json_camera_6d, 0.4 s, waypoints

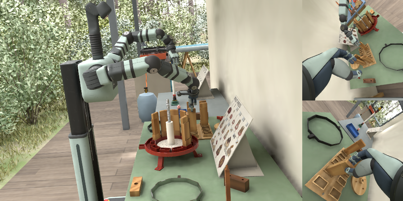R 242 53 1844, 10 97 24, 6 -24 97, 10, tips 13 27 104, 20 50 105, 6 50 105, -8 34 55. L 153 -225 2086, 10 96 25, -32 -20 93, 30, tips 12 -18 104, 20 -60 105, 6 -61 105, -8 -34 55. Base. Camera 686, -10 -97 -24
{"right": {"position": [0.242, 0.053, 1.844], "rotation": [-0.993, 0.083, 0.078, 0.056, -0.243, 0.968], "gripper": 0.010, "thumb": [0.013, 0.027, 0.104], "index": [0.020, 0.050, 0.105], "middle": [0.006, 0.050, 0.105], "ring": [-0.008, 0.034, 0.055]}, "left": {"position": [0.153, -0.225, 2.086], "rotation": [-0.942, 0.174, -0.286, -0.319, -0.203, 0.926], "gripper": 0.030, "thumb": [0.012, -0.018, 0.104], "index": [0.020, -0.060, 0.105], "middle": [0.006, -0.061, 0.105], "ring": [-0.008, -0.034, 0.055]}, "base": [0.000, 0.000, 0.000]}

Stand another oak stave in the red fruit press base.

{"right": {"position": [0.242, 0.053, 1.844], "rotation": [-0.993, 0.083, 0.078, 0.056, -0.243, 0.968], "gripper": 0.000, "thumb": [0.014, 0.040, 0.101], "index": [0.019, 0.045, 0.104], "middle": [0.005, 0.044, 0.103], "ring": [-0.008, 0.034, 0.053]}, "left": {"position": [0.154, -0.225, 2.086], "rotation": [-0.942, 0.174, -0.286, -0.319, -0.204, 0.926], "gripper": 0.030, "thumb": [0.012, -0.018, 0.104], "index": [0.020, -0.060, 0.105], "middle": [0.006, -0.061, 0.105], "ring": [-0.008, -0.034, 0.055]}, "base": [0.000, 0.000, 0.000]}
